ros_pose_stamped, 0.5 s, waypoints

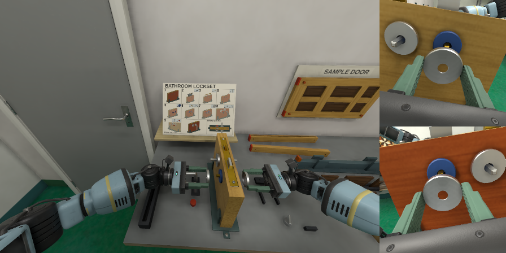R 455 -208 975, 0 100 0, 100 0 8, 54. L 460 -44 973, 2 -100 -1, -100 -1 -8, 55. Base. Head 2 35. Camera 139 3 1431, 82 3 -57, 3 -100 0
right_pose: {position: {x: 0.4547, y: -0.2076, z: 0.9746}, orientation: {x: -0.480, y: -0.520, z: -0.521, w: 0.478}}
right_gripper: {position: 0.0544}
left_pose: {position: {x: 0.4599, y: -0.0437, z: 0.9730}, orientation: {x: 0.485, y: -0.517, z: 0.521, w: 0.475}}
left_gripper: {position: 0.0545}
base: {forward: 0.0000, left: 0.0000, turn_left: 0.000}
head: {pan: 0.034, tilt: 0.603}

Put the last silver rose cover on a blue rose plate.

right_pose: {position: {x: 0.4546, y: -0.1901, z: 0.9853}, orientation: {x: -0.480, y: -0.520, z: -0.524, w: 0.474}}
right_gripper: {position: 0.0447}
left_pose: {position: {x: 0.4571, y: -0.0623, z: 0.9829}, orientation: {x: 0.475, y: -0.523, z: 0.520, w: 0.480}}
left_gripper: {position: 0.0447}
head: {pan: 0.034, tilt: 0.602}
